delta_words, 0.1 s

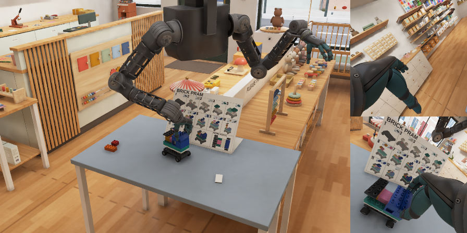R 21 821 1530, -3 100 8, 68 -4 74, 57, tips 15 9 125, 23 81 125, 6 81 125, -10 43 56. L 722 493 1704, 17 94 -30, -48 34 81, 96, tips 15 12 123, 21 -106 124, 4 -106 125, -13 -107 122. Base. Camera 959, -1 42 91, 100 2 0

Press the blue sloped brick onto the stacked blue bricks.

R down 6 away 3 tipnear 3 close 15t502537493i499482497m499482495r500500500 L right 0 B500500500
